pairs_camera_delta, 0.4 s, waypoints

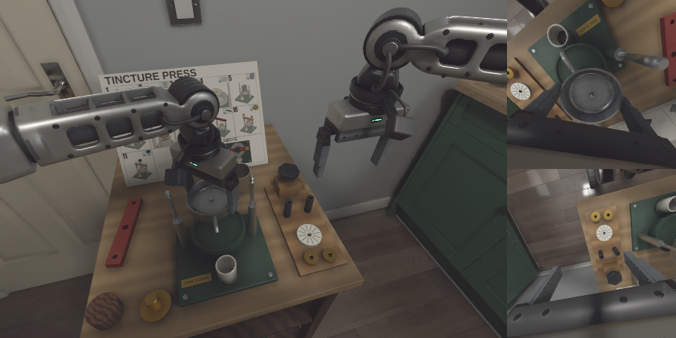R 174 -10 450, 0 73 68, -97 17 -19, 110. L -88 55 503, 0 73 68, -87 -34 37, 99. Base. Camera 1316, 0 -73 -68

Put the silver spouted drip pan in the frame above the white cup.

L: position x=+13 y=+41 z=-5 rotation rx=-0.1 ry=-0.2 rz=-0.2 grip=-9 | base forward=+0 left=+0 turn_left=+0.0
